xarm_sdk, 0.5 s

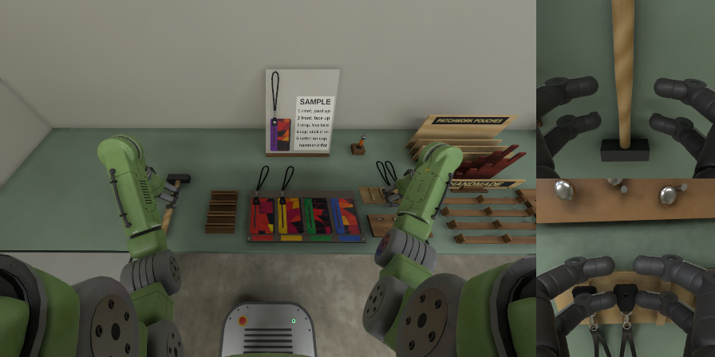R 497 -477 831, 0 0 -100, 1 100 0, 14, tips 18 -16 130, 18 14 130, -18 16 131, -18 -17 131. L 459 361 892, -1 1 -100, 4 100 1, 45, tips 18 31 131, 18 -31 131, -18 -30 130, -18 31 130. Base. Head 0 54. Camera 106 0 1532, 58 0 -81, 0 -100 0
right.set_servo_cartesian([497.1, -477.0, 831.1, -180.0, 0.2, 179.5])
right.set_gripper_position(94)
right.move_thumb(18.4, -15.9, 130.2)
right.move_index(18.4, 14.0, 130.1)
right.move_middle(-18.4, 16.5, 130.8)
right.move_ring(-18.4, -16.8, 130.9)
left.set_servo_cartesian([459.1, 361.4, 892.1, 179.6, -0.8, 177.7])
left.set_gripper_position(306)
left.move_thumb(18.4, 30.7, 130.6)
left.move_index(18.4, -30.7, 130.7)
left.move_middle(-18.4, -30.3, 130.3)
left.move_ring(-18.4, 30.5, 130.2)
base.move(0.0, 0.0, 0.0)
head.move(0.1, 54.4)

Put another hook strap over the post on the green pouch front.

right.set_servo_cartesian([496.9, -477.0, 830.4, -180.0, 0.1, 179.5])
right.set_gripper_position(35)
right.move_thumb(18.4, -13.1, 128.0)
right.move_index(18.4, 8.3, 127.2)
right.move_middle(-18.4, 7.4, 126.7)
right.move_ring(-18.4, -7.7, 126.7)
left.set_servo_cartesian([459.2, 361.3, 892.1, 179.6, -0.8, 177.7])
left.set_gripper_position(308)
left.move_thumb(18.4, 30.7, 130.5)
left.move_index(18.4, -31.5, 130.4)
left.move_middle(-18.4, -31.2, 130.0)
left.move_ring(-18.4, 31.6, 130.0)
